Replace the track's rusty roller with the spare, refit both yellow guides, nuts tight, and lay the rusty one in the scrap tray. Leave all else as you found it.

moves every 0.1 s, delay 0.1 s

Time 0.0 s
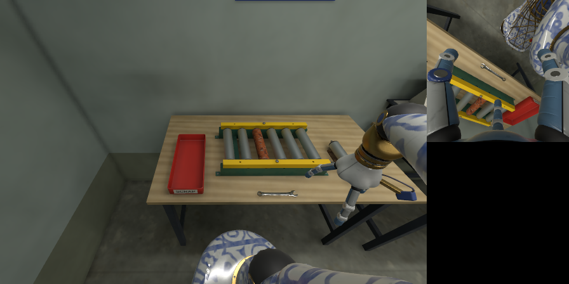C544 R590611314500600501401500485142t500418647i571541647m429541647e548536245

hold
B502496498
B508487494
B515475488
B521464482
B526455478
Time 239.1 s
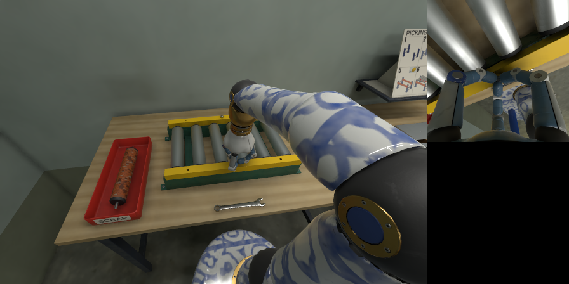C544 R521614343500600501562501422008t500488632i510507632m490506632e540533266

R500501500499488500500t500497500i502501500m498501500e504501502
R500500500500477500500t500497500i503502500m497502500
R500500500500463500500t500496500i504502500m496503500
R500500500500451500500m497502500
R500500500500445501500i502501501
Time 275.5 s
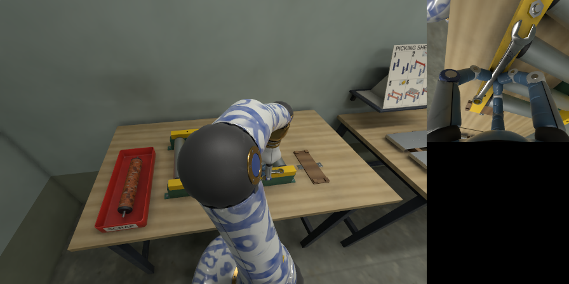C544 R546630348500600500493500600008t500480632i507505632m493504632e504540284

R501484505
R500482511t500506497i495496496m506497496
R497488525500499500500i494496495m507496495e502504517
R494496539500498500500t500507497i493495495e500509532
R493500548500498500500e497514540
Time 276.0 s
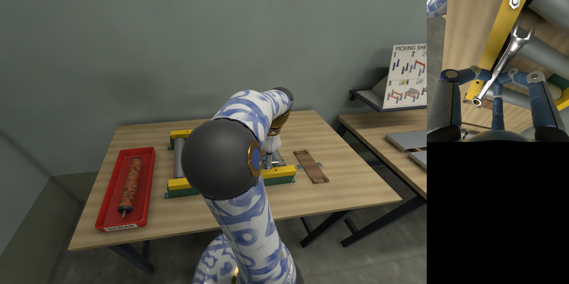C544 R545624358500600500492500600008t500481633i507504632m493504632e504542291

R493501550501498500500e496518542
R493501550501498500500e497521541
R493501550501498500500m507496495e499523540
R492501550501498499500e502525539
R492501550t500507495e506526538
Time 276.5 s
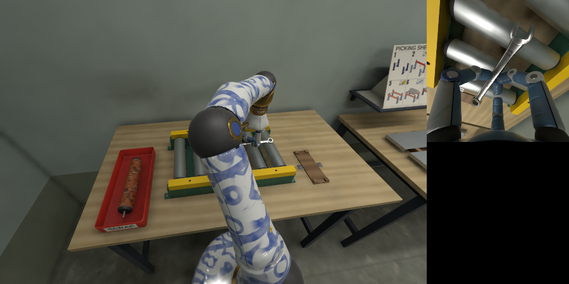C544 R541624385502600499488501599006t500481634i506503632m494503632e503554313

R492501551502498500500e510527537
R493501550502498500500e515529537
R493501546501498500500e518529534
R494501541501498500500e521528531
R496501532e520523524
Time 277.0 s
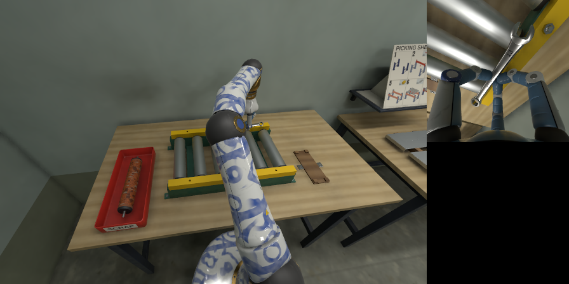C544 R538624408503600499485501599006t500481634i506503632m494503631e510567330

R497501522502499501500e516518516
R498500511e509509508
R499500504e503502502
Re500499500
hold
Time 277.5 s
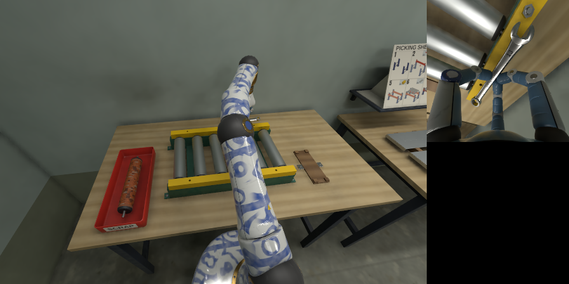C544 R536624416502600501484500599006t500481634i506503632m494503631e517575338

R500500500
R499503499500500502500
R499506498499500503500
R499506498499500503500
R499506499499500503500
R499505499500500503500
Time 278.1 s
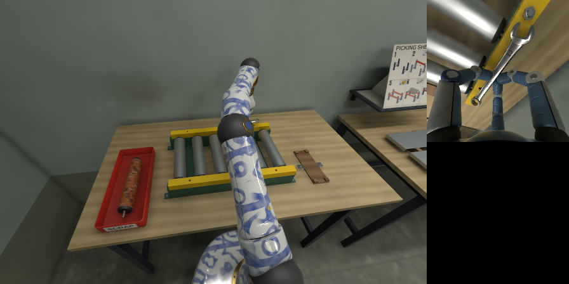C544 R536627416498600500484500599006t500481634i506503632m494503631e517575338

R500505499
R500505499500499502500
R500505500
R500503500500500501500
hold
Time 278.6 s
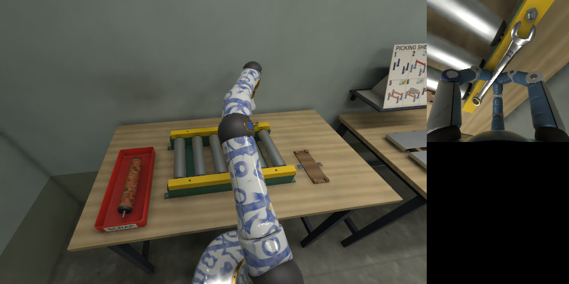C544 R535629415495600500483500599006t500481633i506504632m494503632e517575338

hold
R500500500
hold
hold
hold
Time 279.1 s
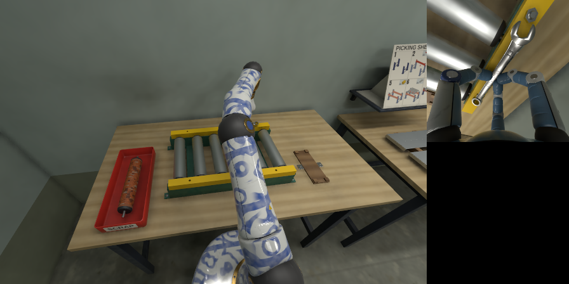C544 R535629415494600500484500599006t500481633i506504632m494504632e517575338

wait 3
Rm506496495
hold
Rt500505496i497497496m503498496
Rt500500498i506502499m493503499
Rt500495500i515507501m484508501
Rt500493501i518509502m482509502
Rt500493500i516508501
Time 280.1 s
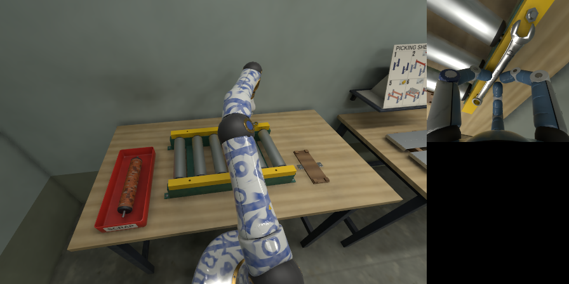C544 R535629415494600500484500599025t500477633i517509632m483509632e517575338

Rt500497500i507504501m494504501
Ri502501500
Ri499500500
hold
Ri498500500m501500500
hold
Ri499500500
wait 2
R501497500500499500500
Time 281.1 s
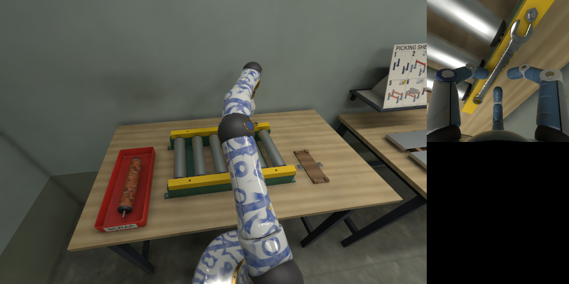C544 R535629415494600500484499599036t500474633i522513633m478513633e517575338

R502492500500497500500
R505492500500488500500
R510495500501476499500
R513498501502467499500
R514499501502464499500
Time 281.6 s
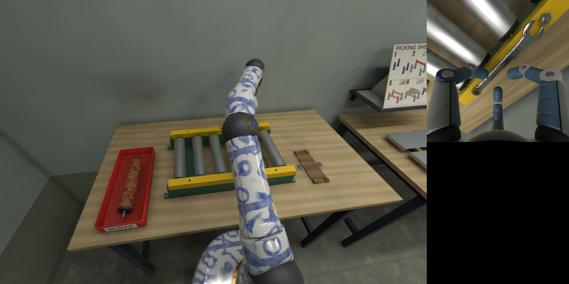C544 R539627416496600500453498588036t500474633i522513633m478513633e521574338

R515500501501463499500
R515500501501463499500
R515500500501463499500e507501501
R515500500501463499500e506501501
R515501501501463499500
